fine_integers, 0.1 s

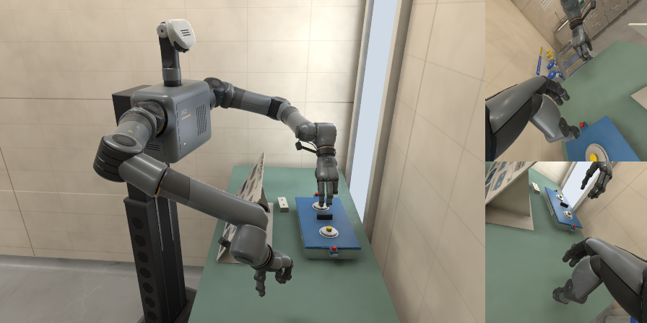R 546 -345 139, 0 1 -100, 39 92 1, 58, tips 16 9 123, 27 83 125, 6 84 124, -13 40 66. L 608 -8 237, 6 -7 -100, -35 93 -9, 58, tips 17 -10 123, 27 -84 124, 6 -84 125, -13 -40 66. Base. Camera 759 -1022 810, -36 84 -40, 92 39 -1
54619,-34536,13900,-6270,-30754,-112,5765,1636,931,12334,2689,8338,12453,560,8356,12427,-1310,4008,6627,60831,-761,23652,-5564,30410,-1208,5766,1671,-951,12310,2691,-8356,12439,560,-8380,12462,-1310,-4013,6626,0,0,0

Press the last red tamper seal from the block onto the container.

done
